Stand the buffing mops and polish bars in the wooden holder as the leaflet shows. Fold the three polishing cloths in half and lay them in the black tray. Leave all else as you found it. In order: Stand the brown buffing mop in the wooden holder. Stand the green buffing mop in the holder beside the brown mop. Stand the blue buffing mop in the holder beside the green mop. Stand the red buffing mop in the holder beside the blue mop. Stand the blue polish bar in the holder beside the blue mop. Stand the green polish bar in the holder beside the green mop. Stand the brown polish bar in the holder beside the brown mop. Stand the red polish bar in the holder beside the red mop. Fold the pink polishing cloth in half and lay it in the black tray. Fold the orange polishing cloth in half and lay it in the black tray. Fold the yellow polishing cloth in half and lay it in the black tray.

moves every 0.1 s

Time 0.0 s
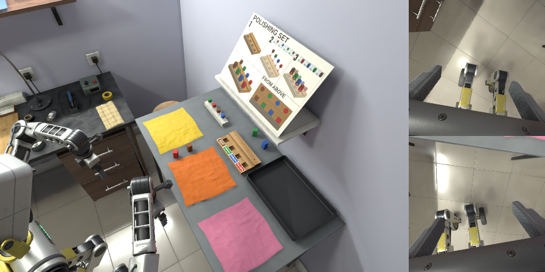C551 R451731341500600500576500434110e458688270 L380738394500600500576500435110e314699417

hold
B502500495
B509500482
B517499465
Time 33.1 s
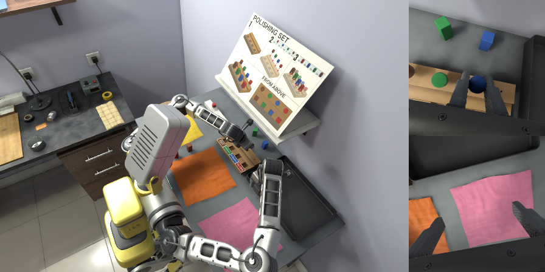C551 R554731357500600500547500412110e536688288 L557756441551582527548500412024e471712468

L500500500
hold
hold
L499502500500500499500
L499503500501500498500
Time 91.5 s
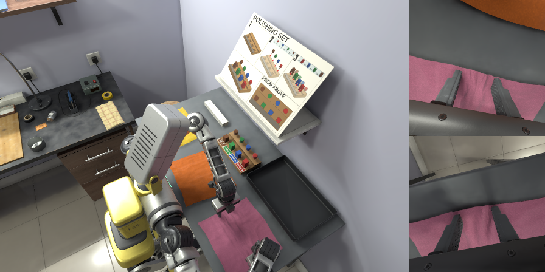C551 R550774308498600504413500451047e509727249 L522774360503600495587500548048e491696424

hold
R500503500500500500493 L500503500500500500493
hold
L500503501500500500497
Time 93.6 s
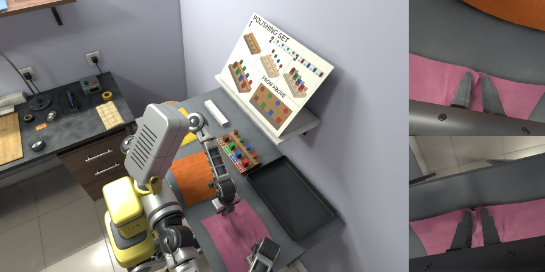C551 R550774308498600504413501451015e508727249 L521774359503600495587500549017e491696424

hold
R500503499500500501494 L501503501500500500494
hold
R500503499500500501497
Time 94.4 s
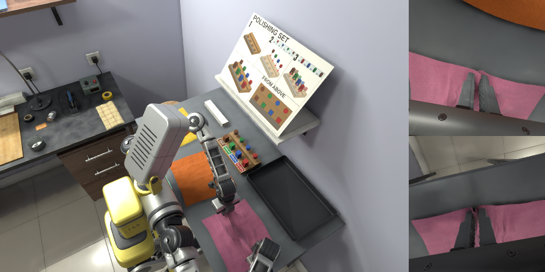C551 R550774309498600505413501451008e508727248 L521774359502600495587500549009e491696424

R501501500500500500500 L501500500500500500500
hold
R500501500500500500497
L500501500
R500501500500500500506
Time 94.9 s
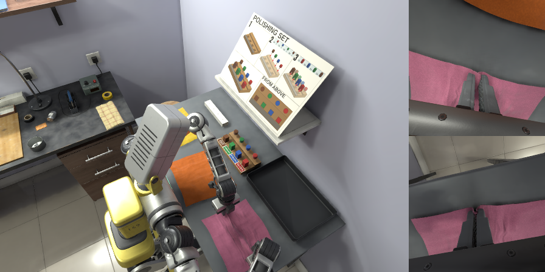C551 R550774309498600505413501451003e508727248 L522774359502600495587501549008e491696424

R500501500500500500497 L500501500500500500497
R500501500500500500497
R500501500500500500497 L500501500500500500497
hold
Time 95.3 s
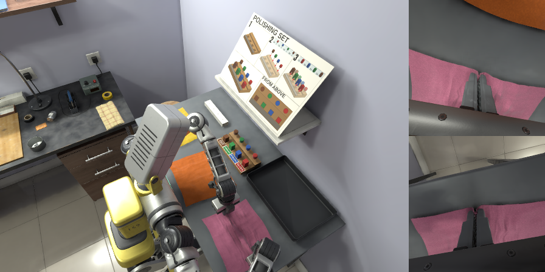C551 R550774309499600505413501451002e508727248 L521774359502600495587501549002e491696424

hold
R500501500500500500504 L500501500500500500504
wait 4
R500494500 L500494500
R500487500 L500487500
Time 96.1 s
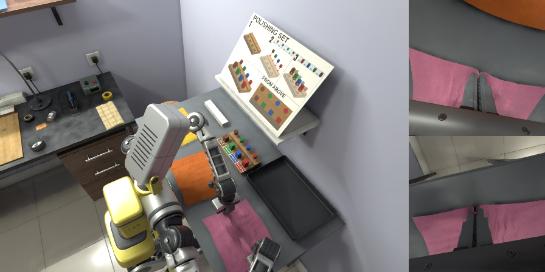C551 R550773309499600505413501451002e508727248 L521773359502600495587501549002e491696424

R500481500 L500481500
R501479500 L500479500
R500477500 L500477501
R500475500 L501475500
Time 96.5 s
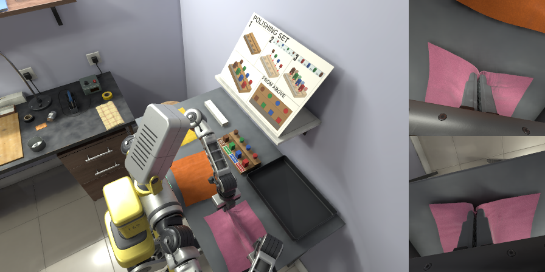C551 R550763309499600505413501451002e510726249 L521763360502600495587500549002e489692425

R500474500 L501474500
R500474500 L500473500
R501473501501500499500 L500472501501500499500
R501472502502500498500 L502472502502500497500
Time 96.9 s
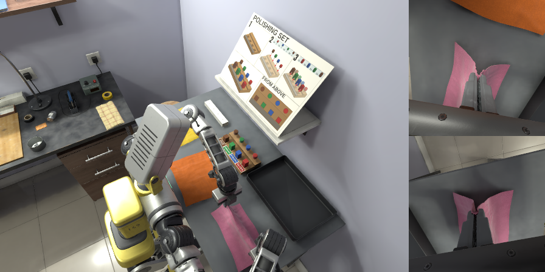C551 R550753309499600506413502451002e512723250 L522753360503600495587500549002e487687425

R502472503502501496500 L503473504503501496500
R503473504503501495500 L504473505503501495500
R504475506503500494500 L505475506503501494500
R505478507503500494500 L506478507503500494500
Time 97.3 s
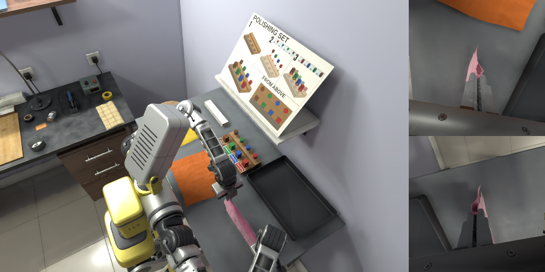C551 R552740311508599510413512452002e514720251 L524740362512599500587490548002e483681425

R506480508504501493500 L507481509504500493500
R508483509504501493500 L508482510504500493500
R508486510504500493500 L508485510504500493500
R507489509503500494500 L508488509503500494500
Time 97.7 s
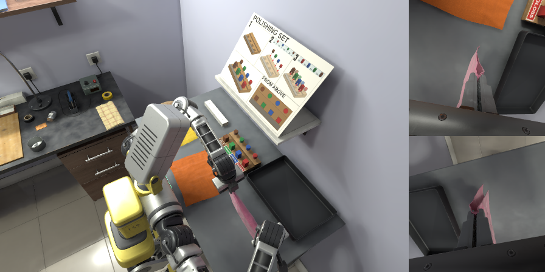C551 R555733315518597516415523453002e516717253 L527732366522597505586478547002e479676426

R504493506 L505494505
R502497502501500499500 L502498502501500499500
R501500500
hold
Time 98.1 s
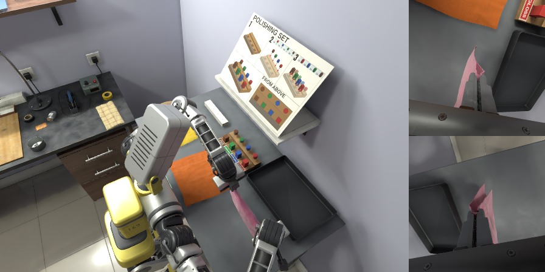C551 R556731316520597517415525454002e516716253 L528731367524597507585476547002e479675426

hold
hold
hold
hold
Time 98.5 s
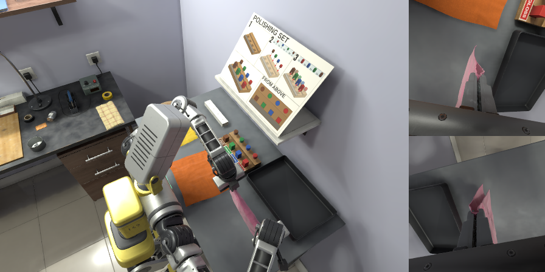C551 R556731316519597517415525454002e516716253 L528731367523597507585476547002e479675426

hold
hold
hold
hold
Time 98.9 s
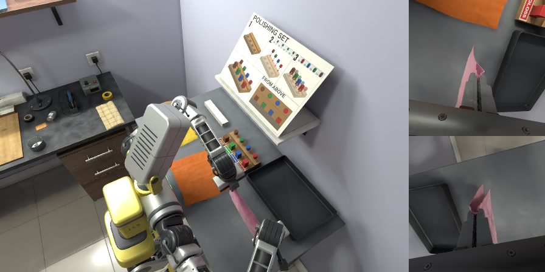C551 R556731316519597517415525454002e516716253 L528731367523597507585476547002e479675426

hold
hold
hold
hold
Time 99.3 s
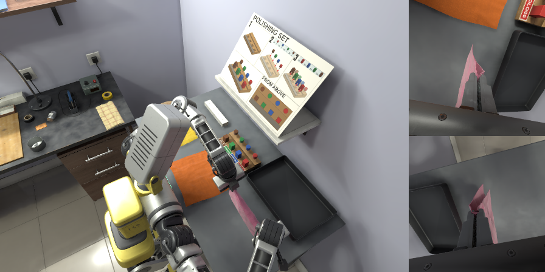C551 R556731316519597517415525454002e516717253 L528731367523597507585476547002e479675426

hold
hold
hold
R506498505502500497500 L506498505502500497500
R513495510503500494500 L513495510503500494500
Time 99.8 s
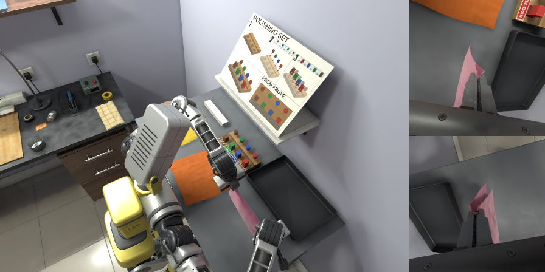C551 R558731317522596518416528454002e516716253 L530731368526596508585473546002e478675426

R518494513504500492500 L518494513504500492500e494493500
R520494515505500491500 L520494515505500491500
R521494516506500490500 L521494515506500490500
R522494517506500489500 L523494517506500489500
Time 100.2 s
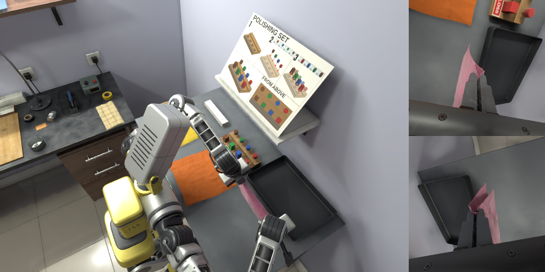C551 R565728323533591524420541456002e518715254 L537728374537592514581460544002e477673426

R524496518506500489500 L524495518506500489500
R526498519506500489500e503494504 L525498519506500490500
R527499520506500489500e503492504 L527500520506500489500
R527499521506500489500e505494505 L528500521506501489500
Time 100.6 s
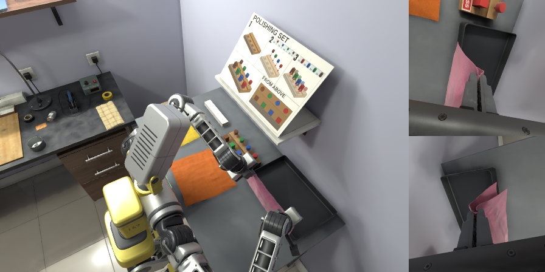C551 R576727331547582532428557461002e520712256 L548727382551583522573444540002e476672426

R528501522507500489500 L528501522506501489500
R529502522507500489500 L529502523506500489500
R530502522506500489500 L529502523505500490500
R530503522505500490500 L529502522505500490500
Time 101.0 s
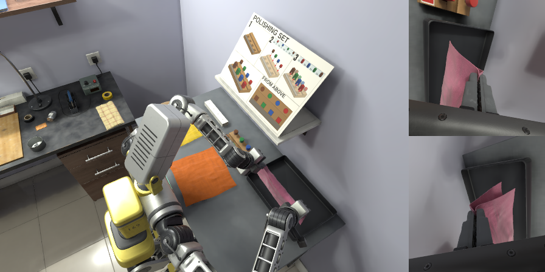C551 R591728342561569539439572467002e523710259 L563728393565570529562429533002e477674428

R530504521505500492500 L530504521505500491500
R530505520504500493500 L531505519504500493500
R530507519504500493500 L530507518503500494500
R530508518504501494500e512494515 L529508518503500494500
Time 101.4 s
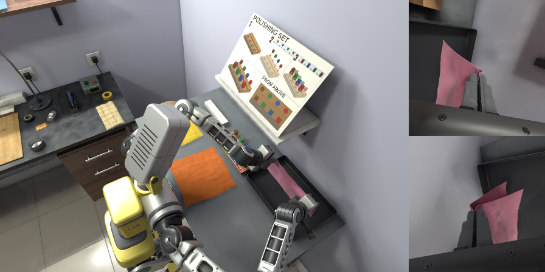C551 R604731351567560543447580471002e529708265 L576731402572561533554421529002e481679428

R529508516503501495500 L528509517503500494500
R527508516502500495500 L527509516502500495500
R526510515502500496500 L526509515502500496500
R525509513502500497500 L525508514502500497500
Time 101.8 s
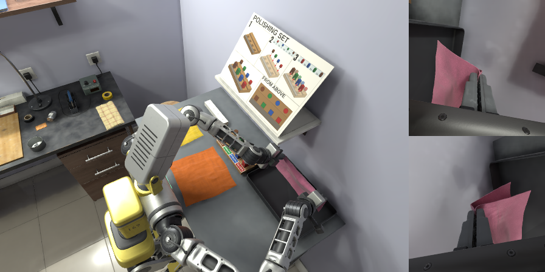C551 R616735357571554545452584474002e535707273 L588735409575555535549417526003e486687427

R523508512501500498500 L522508512
R520508511501500498500 L520508511501500498500e510521500
R518508510 L518508510
R516507508 L516508508
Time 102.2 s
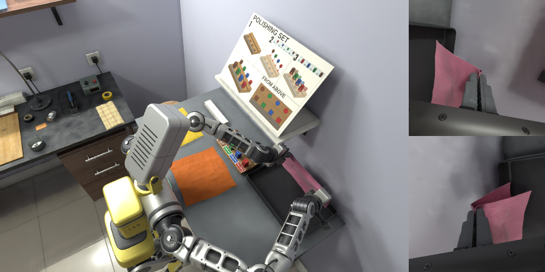C551 R625738362572552545454585475002e539707280 L597738413577554536547416525003e491695426

R509504505 L509504505
hold
R500499500 L500499500
hold
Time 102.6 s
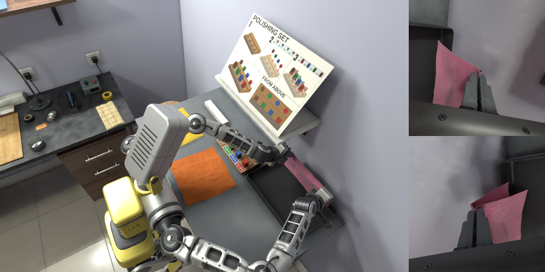C551 R626739363572552545454585475002e541707283 L598739414577553536547415525003e492698425

hold
hold
hold
hold
